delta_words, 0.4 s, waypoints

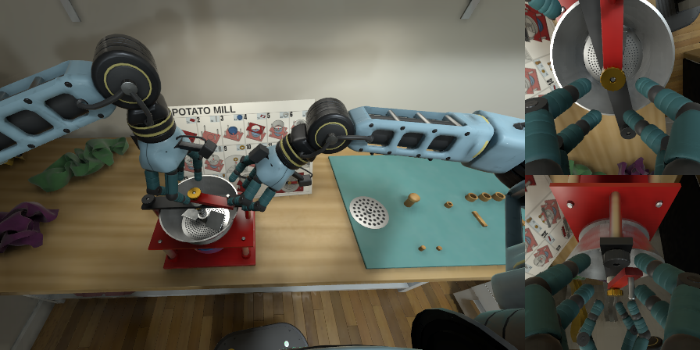R -47 353 258, -67 74 -3, 4 0 -100, 42, tips 19 -29 131, 19 29 131, -19 32 129, -19 -29 131. L -160 327 255, 0 100 1, -23 1 -97, 42, tips 20 30 130, 19 -29 131, -19 -19 129, -19 20 129. Base. Camera 1411, 0 76 65, 100 0 0

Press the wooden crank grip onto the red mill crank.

R right 30 up 30 away 1 cw 1 close 1t500500500i500500500m500497502r500500500 L left 49 up 49 near 10 ccw 36 tipleft 2 open 7t499503500i500496500m500487502r500512501 B500500500
